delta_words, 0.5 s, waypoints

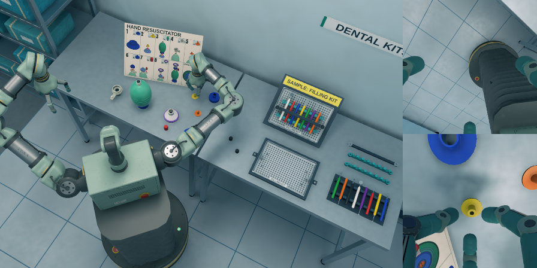R 34 1607 1112, 0 100 0, -76 0 -65, 33, tips 0 -24 146, 22 12 146, -21 13 146. L -600 1352 879, 0 100 0, 77 0 64, 119, tips 0 68 147, 58 -34 147, -58 -34 147. Base. Camera 1673, 3 89 46, 100 -4 0

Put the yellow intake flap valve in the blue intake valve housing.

R left 9 down 3 near 1 cw 5 close 23t500512496i486492494m514492494 L right 0 open 1t500501500i501500500m500500500 B500500500
